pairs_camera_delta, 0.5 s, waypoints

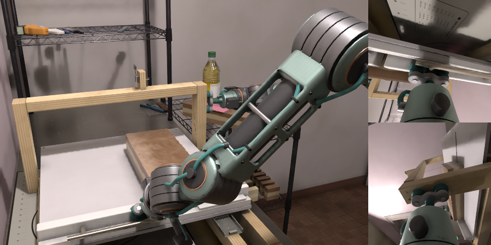R 62 -62 1094, -94 13 -32, 0 93 37, 0. L -79 184 743, -31 40 86, -92 10 -38, 40. Camera 537, 0 -93 -36

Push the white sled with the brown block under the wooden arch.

R: position x=+0 y=+0 z=+1 rotation rx=+0.1 ry=-0.1 rz=+0.0 | L: position x=-19 y=-15 z=+47 rotation rx=+1.7 ry=-0.2 rz=+0.3
